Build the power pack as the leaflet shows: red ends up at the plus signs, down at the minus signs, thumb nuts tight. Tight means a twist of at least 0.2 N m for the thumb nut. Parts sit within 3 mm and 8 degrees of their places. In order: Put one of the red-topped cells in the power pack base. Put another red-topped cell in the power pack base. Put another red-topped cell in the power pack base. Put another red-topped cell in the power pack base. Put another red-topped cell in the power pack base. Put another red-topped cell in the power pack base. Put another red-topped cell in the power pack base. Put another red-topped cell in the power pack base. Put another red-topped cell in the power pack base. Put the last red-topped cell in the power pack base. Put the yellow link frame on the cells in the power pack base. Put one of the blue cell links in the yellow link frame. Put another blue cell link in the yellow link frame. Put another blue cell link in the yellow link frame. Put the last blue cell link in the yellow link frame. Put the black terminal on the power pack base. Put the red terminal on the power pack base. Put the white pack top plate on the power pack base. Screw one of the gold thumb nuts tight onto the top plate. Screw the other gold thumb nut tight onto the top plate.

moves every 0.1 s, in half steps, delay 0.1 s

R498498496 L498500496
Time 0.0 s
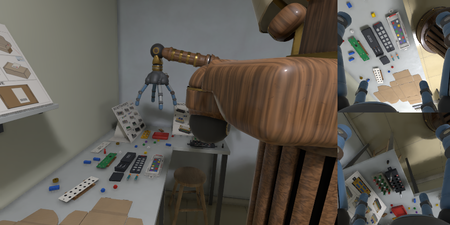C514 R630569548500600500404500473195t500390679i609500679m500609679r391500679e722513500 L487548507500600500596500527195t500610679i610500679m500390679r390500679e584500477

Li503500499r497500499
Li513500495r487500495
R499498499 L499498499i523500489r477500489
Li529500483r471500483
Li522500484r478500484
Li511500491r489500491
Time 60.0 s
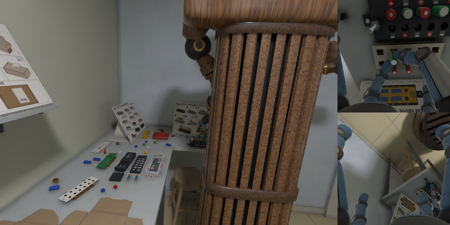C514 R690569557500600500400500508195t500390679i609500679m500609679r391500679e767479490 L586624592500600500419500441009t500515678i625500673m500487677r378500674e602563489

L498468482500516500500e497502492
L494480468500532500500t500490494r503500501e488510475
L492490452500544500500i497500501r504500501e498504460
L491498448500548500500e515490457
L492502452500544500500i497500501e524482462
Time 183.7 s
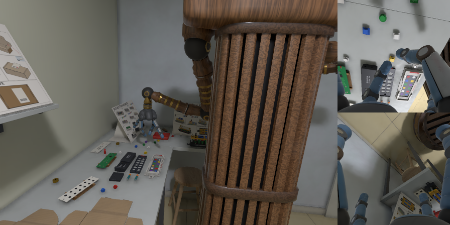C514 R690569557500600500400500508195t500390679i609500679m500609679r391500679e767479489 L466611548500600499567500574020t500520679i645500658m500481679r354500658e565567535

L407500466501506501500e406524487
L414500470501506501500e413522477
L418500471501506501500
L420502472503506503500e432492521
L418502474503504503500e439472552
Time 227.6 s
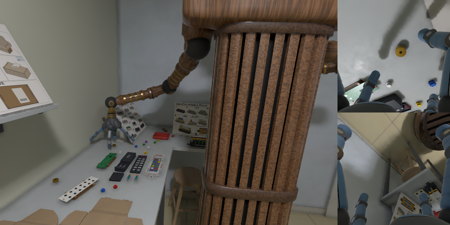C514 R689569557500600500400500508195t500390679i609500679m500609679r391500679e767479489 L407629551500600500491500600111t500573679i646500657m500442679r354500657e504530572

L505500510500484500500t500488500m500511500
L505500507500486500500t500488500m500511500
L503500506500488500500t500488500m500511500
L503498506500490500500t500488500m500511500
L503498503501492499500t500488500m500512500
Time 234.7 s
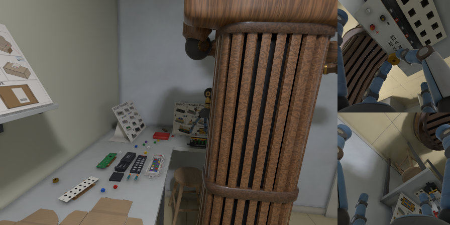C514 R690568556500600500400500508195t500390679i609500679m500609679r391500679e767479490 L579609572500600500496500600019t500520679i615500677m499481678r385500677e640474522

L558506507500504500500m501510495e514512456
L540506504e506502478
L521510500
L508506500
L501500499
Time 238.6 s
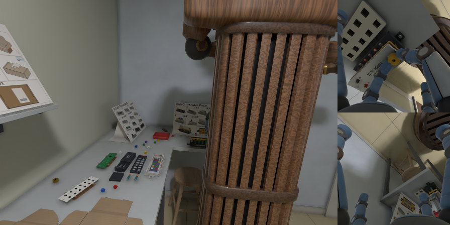C514 R690569556500600500400500508195t500390679i609500679m500609679r391500679e766479490 L591614574500600501598500481019t500520679i615500677m500481678r385500677e644483508

L497500497500582500500e499504501
L497500497500584500500e499500504
L497500497500584500500e499494507
L497500497500582500500e499498504
L497500497500582500500e500502500
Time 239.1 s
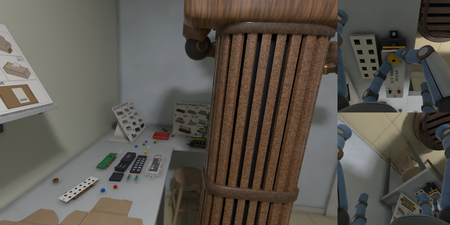C514 R690569556500600500400500508195t500390679i609500679m500609679r391500679e766479490 L591614574500600500555500416019t500519679i615500677m500481678r385500677e644483508

L497500497500584500500e500502500
L497500497500584500500e500502500
L497500497500582500500t500493496m501511494e500496503
L497500497500582500500e500502500
L496500499500584500500e500504500
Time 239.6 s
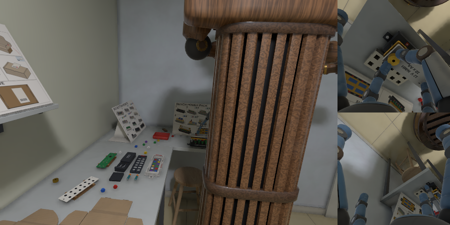C514 R690569556500600500400500508195t500390679i609500679m500609679r391500679e766479490 L591614574500600500479500402019t500519678i615500677m500480678r385500677e644483508

L497500497500584500500e500502500
L497500497501582501500e500498500
L497500497501582501500e500492503
L497500497500584500500e500496503
L499500499500584500500e500502500
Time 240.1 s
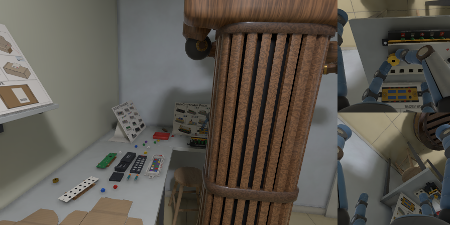C514 R690569557500600500400500508195t500390679i609500679m500609679r391500679e766479490 L591614574500600501420500440019t500519678i615500677m500480678r385500677e644483508

L499500499500582500500e500502500
L497500497500582500500e500502500
L497500497500584500500e499500504
L499500499500578500500e501494501
L499500499500548500500
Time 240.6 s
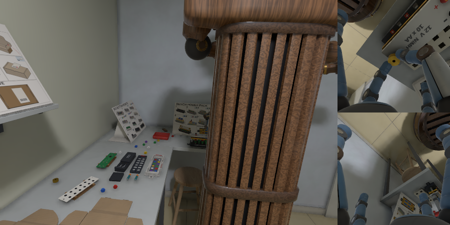C514 R690569557500600500400500508195t500390679i609500679m500609679r391500679e766479490 L591614573500600500403500524019t500519678i615500677m499480678r385500677e644484508

hold
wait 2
Lt500497498m501506497
Lt500499500m500501500
Lt500501500m500499500
L497498497t500501500m500498500
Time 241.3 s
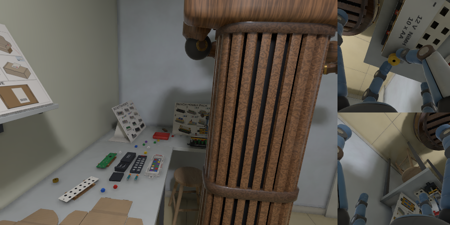C514 R690569557500600500400500508195t500390679i609500679m500609679r391500679e766479490 L591614573500600500410500544022t500521679i615500677m500479678r385500677e644484508

Lt500502500m500498500
Lm500498500
L497496500
L497490500t500502500i513500493r487500494
L499480499i519500489m500498500r480500489e501482501
L499472499500494500500i523500486r481500488e504470498
L499480499500456500500t500501500i517500488r485500489e498464517
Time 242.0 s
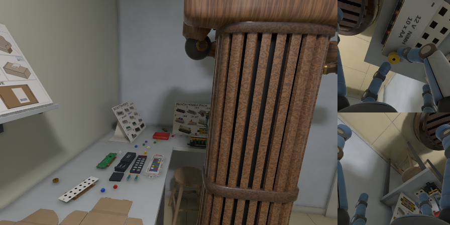C514 R690569557500600500400500508195t500390679i609500679m500609679r391500679e766479490 L591612574500600500410500544027t500524679i626500672m500477678r373500672e644482508

L499492499500418500500i511500492r488500491e494452533
L496498499500400500500i506500495e490452540
L499500499500398500500t500499500i504500497m500501500r495500496e486450544
L500500497500398500500t500493500m500506500
L499498499500398500500t500488500m500511500e483456542
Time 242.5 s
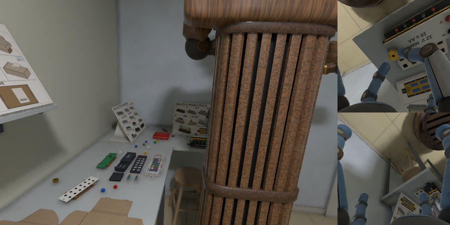C514 R690569557500600500400500508195t500390679i609500679m500609679r391500679e766479490 L591609574500600500403500474029t500524679i645500658m500476678r355500658e642470516

L497498497500398500500t500498500m500501500
L497500497499398499500t500496498i499500501m500507497r502500502e477458549
L497500497499398499500t500497500i501500499m500504500r501500500
L497498500500398500500m500503501e472456548
L499498499500400500500m500503501
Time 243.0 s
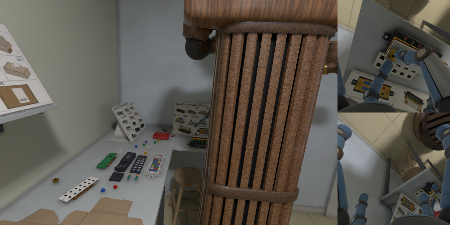C514 R690569556500600500400500508195t500390679i609500679m500609679r391500679e767479490 L591609574500600500459500409013t500516678i644500659m500484677r354500658e637458528

L499498499500404500500t500498499m500504498r497500497
L497498497500408500500t500499500m500501500r495500495e481480526
L497498497499408499500i503500498m500500501r497500497e492494512
L498498496499408499500e496500507
L500500497500408500500r497500497e500502500
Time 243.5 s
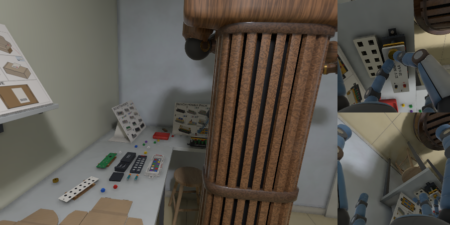C514 R690569557500600500400500508195t500390679i609500679m500609679r391500679e767479490 L590609574500600500556500417006t500512679i645500659m500487679r360500663e632451536

L499500499500406500500i501500499r497500498e501504499
L497500497500406500500e500504500
L499498499501406499500r495500496e500500500
L499500499501408499500r495500495e500502500
L497498497500408500500r496500496e500500500
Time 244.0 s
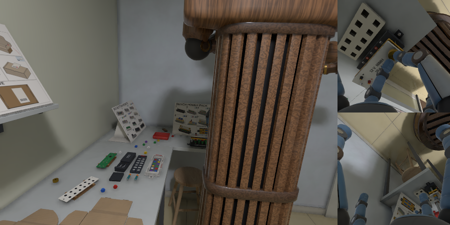C514 R690569557500600500400500508195t500390679i609500679m500609679r391500679e767479490 L591610574500600500600500493006t500512679i646500657m500487679r358500661e632451536

L497498497500408500500r496500496e500500500
L497500497500406500500e499498504
L497500497500406500500e499502504
L499500499500408500500e501504499
L499500499500408500500r495500496e501502499
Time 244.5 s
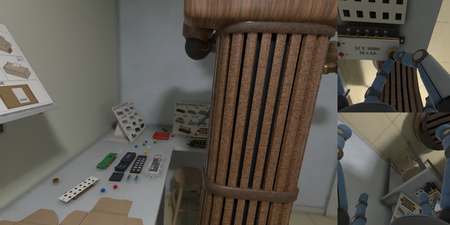C514 R690568557500600500400500508195t500390679i609500679m500609679r391500679e766479490 L591609574500600500568500573006t500512679i646500657m500487679r357500660e631451536

L499498499500408500500e500500500
L499498499500406500500r498500498e500500500
L497500497500406500500e500502500
L497498497500408500500e500500500
L497498497500410500500e501502499
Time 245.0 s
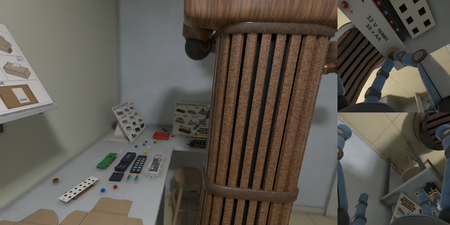C514 R690569556500600500400500508195t500390679i609500679m500609679r391500679e767479490 L591610574500600500486500599006t500512679i646500657m500487679r354500657e631451536

L499500499500440500500
L499500499500476500500
hold
hold
L497506497e509518490
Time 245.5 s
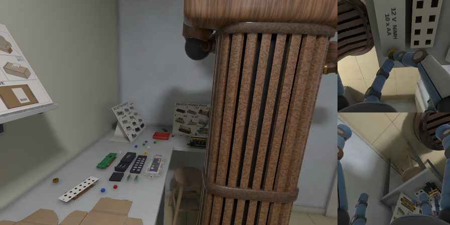C514 R690569557500600500400500508195t500390679i609500679m500609679r391500679e767479490 L591610574500600500443500582006t500512679i646500657m500487679r354500657e631451536

L497512497501508499500e519532479
L497510497501538499500e529548459
L496506499500570500500e530552452
L496506499501588501500m501499501
L497506500503598500500m502498501
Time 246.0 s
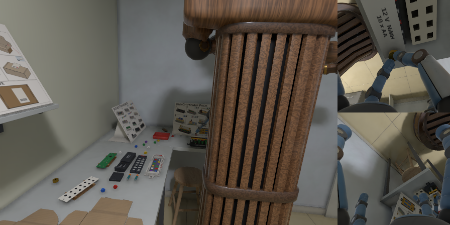C514 R690569556500600500400500508195t500390679i609500679m500609679r391500679e767479490 L591611573500600499468501595004t500513679i646500657m498489678r354500657e637459528

L494506500503602500500
L494506500501604501500m502497501e517548461
L497506500500604500500
L497506500501604499500m503497502
L497504500501600499500m503497502
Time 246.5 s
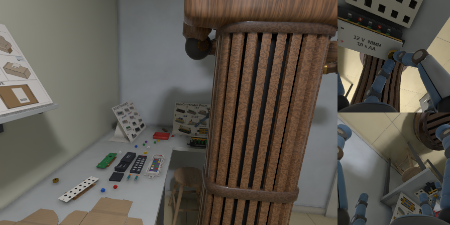C514 R690568557500600500400500508195t500390679i609500679m500609679r391500679e766479490 L591611573500600499559501581005t500513679i646500657m499488678r354500657e642471517

L497504500501594499500m504497502
L497506500501588499500m504497502e506536473
L497506500501584499500e502518489
L497504500501582499500m504496503e499506501
L499504501501584499500e499506501
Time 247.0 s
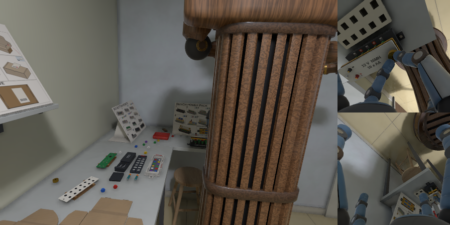C514 R690569556500600500400500508195t500390679i609500679m500609679r391500679e766479490 L590611573500600500600500507004t500512679i646500657m499488678r354500657e644481508

L500506500501584499500e499506501
L499506499501584499500m505495503e500498503
L500506497500584500500e497502506
L500506500499584499500e500504503
L501506499499584499500m504494504e499510501
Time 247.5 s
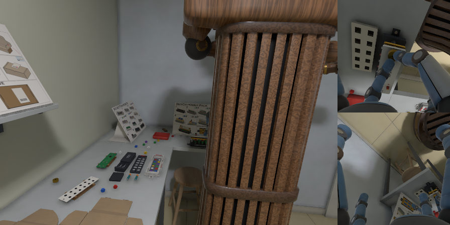C514 R690569556500600500400500508195t500390679i609500679m500609679r391500679e766479490 L590611574499600501575501434004t500512679i646500657m500489678r354500657e645481508

L501506499499584499500e499504504
L500506497500584500500m504493504e499504501
L500506497500584500500e499504501
L500506497499584499500e498502509
L500506497499582499500e499500507
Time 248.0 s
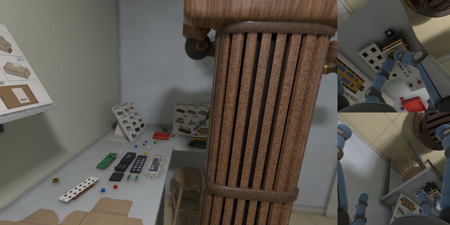C514 R690569557500600500400500508195t500390679i609500679m500609679r391500679e766479490 L590611574499600501506501400004t500512679i646500657m500489679r354500657e645481507

L500506497499582499500m504492504e500502503
L500506494499584499500e499502504
L500508494500584500500e499506501
L498508496500584500500m505492503e500500503
L498506496499584501500e499502504
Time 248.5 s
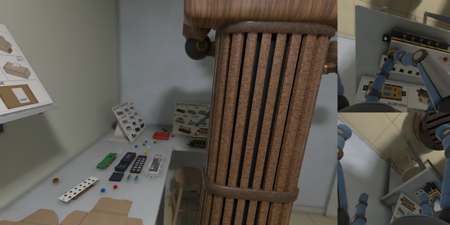C514 R690569557500600500400500508195t500390679i609500679m500609679r391500679e766479490 L591611574500600501433501425004t500512679i646500657m500488679r354500657e645481507

L498508496499584501500m505491504e499502504
L498506496499584501500e497504506
L497506494499584501500e499506501
L497506494500584500500e499506501
L497506494500584500500e497504506
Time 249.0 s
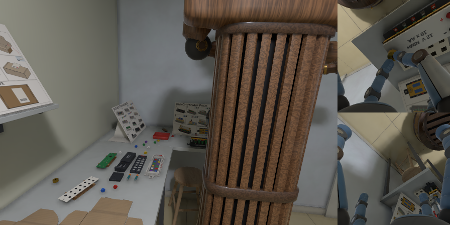C514 R690569557500600500400500508195t500390679i609500679m500609679r391500679e766479490 L591611574500600501400500495005t500512679i646500657m500487678r354500657e645481508

L497506494499572501500e500510497
L497506494499540501500
hold
L497506494500502500500
hold
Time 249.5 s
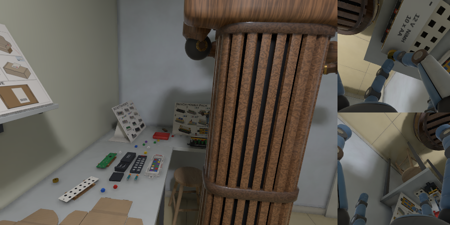C514 R690569557500600500400500508195t500390679i609500679m500609679r391500679e766479490 L591611574500600500410500543005t500512679i646500657m500488679r354500657e645482507

hold
L496498496
L496492496499494501500
L496492496500458500500m501496502e498472517
L497496497500418500500m497505498e494450536
